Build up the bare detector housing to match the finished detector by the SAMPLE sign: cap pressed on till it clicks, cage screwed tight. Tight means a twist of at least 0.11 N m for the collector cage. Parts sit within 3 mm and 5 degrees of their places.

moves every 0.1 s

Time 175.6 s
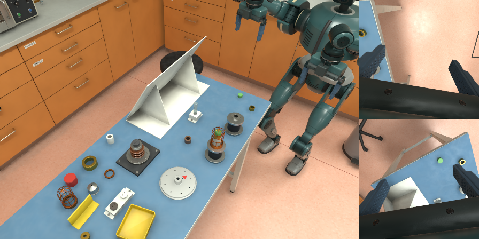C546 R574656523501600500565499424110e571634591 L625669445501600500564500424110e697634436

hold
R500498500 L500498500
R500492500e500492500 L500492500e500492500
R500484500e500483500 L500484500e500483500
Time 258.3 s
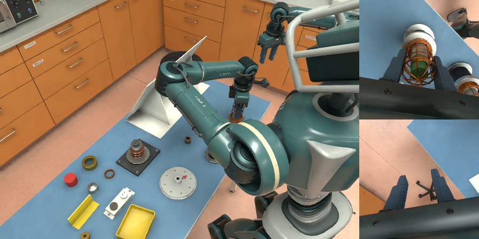C546 R593675501500600500411500453041e662620469 L556697442500600500479500402044e492626406

L500501500500548501500
L500500500501538501500
L500500499501518501500
hold
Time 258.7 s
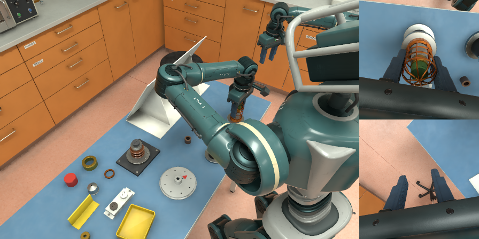C546 R593675501500600500411500453041e662620469 L556697442500600499433500426044e492628406

hold
L500502500501508501500
L500504500501517501500e502498501
L500504500501523500500
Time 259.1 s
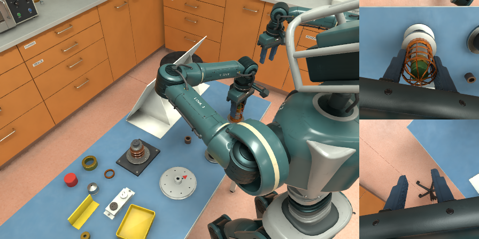C546 R593675501500600500411500453041e662620469 L556697442500600499424500435044e492627406

L500504500501529500500
L500504500501530501500
L500504499501529501500
L500504499501524500500
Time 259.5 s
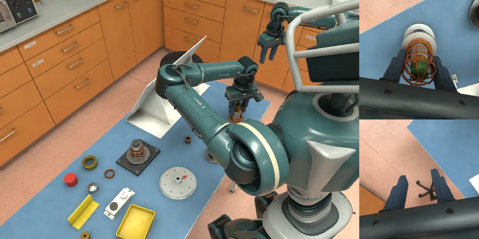C546 R593675501500600500411500453041e662620469 L556697442500600499405500468044e492628406

L500504499501519500500
L500504499501511500500
hold
hold
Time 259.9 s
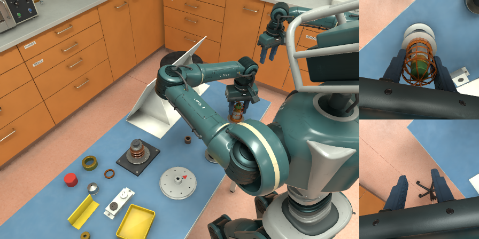C546 R593675501500600500411500453041e662620469 L557697442500600500401500489044e492629406

hold
hold
L500504500500503500500
L500504500500505500500
L500504500500509500500
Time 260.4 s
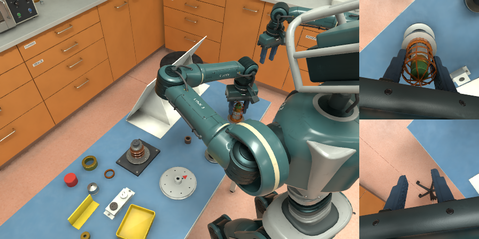C546 R593675501500600500412500453041e662620469 L557697442500600500400500493044e492629406

L500504500500511500500
L500504500500509500500
hold
hold
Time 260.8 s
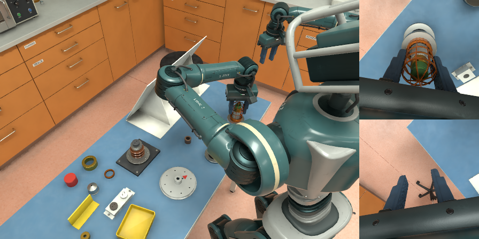C546 R593675501500600500411500453041e662620469 L557697442500600500400500501044e492629406

L500504500500502500522
hold
hold
hold
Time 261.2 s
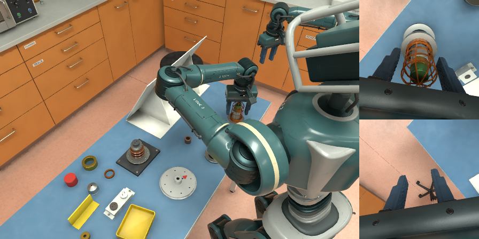C546 R593675501500600500411500453041e662620469 L556698442500600500400500502066e492630406

hold
hold
L500498500
L500489500
L500479500
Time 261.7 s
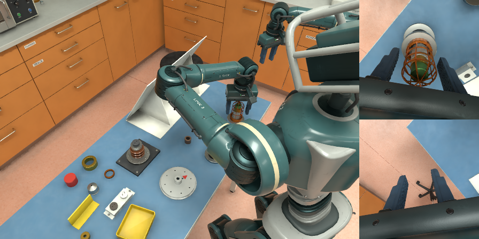C546 R593675501500600500411500453041e662620469 L557696442500600500400500502066e492629406

L500472500
L500469500500500500504
L500470499500498500500
L500473497500496500500
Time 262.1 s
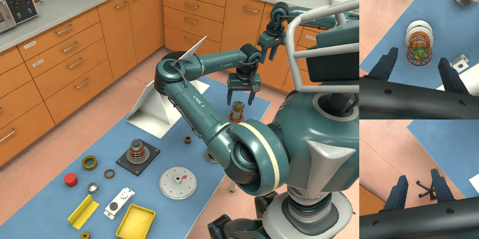C546 R593675501500600500411500453041e662620469 L557684442500600500400500502070e491622404

L498475491500491500500e498483493
L497476484500487500508e495481489
L496477479500485500500
L496478477499484500500
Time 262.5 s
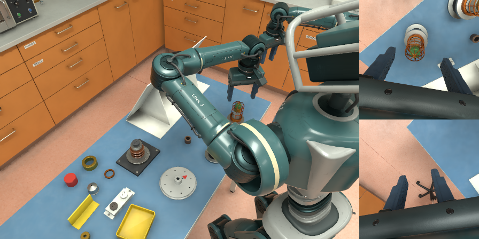C546 R593675501500600500412500453041e662620469 L555672436500600501401500484078e489615400

L496478477499484500500
L496481478500486500500
L497486483500489500500
L498490488500492500505
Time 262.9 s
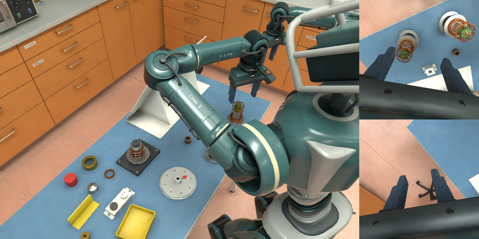C546 R593675501500600500411500453041e662620469 L554664427500600501406500465078e486609394

L499495494
hold
L500500500499500500497
hold
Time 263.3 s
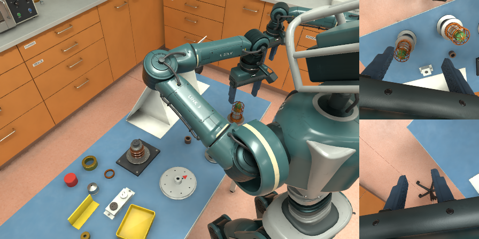C546 R593675501500600500411500453041e662620469 L553662425499600501408500460082e485608393

hold
hold
hold
hold
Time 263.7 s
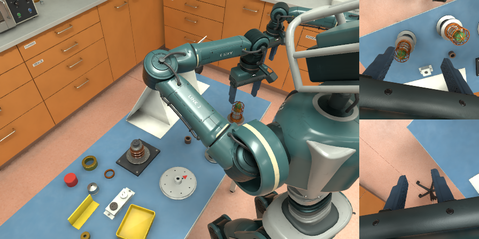C546 R593675501500600500411500453041e662620469 L553662425499600500408499460080e485608393

hold
hold
hold
hold
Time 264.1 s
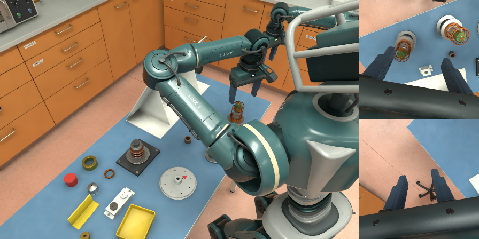C546 R593675501500600500411500453041e662620469 L553663425499600500408499460080e485608393

done
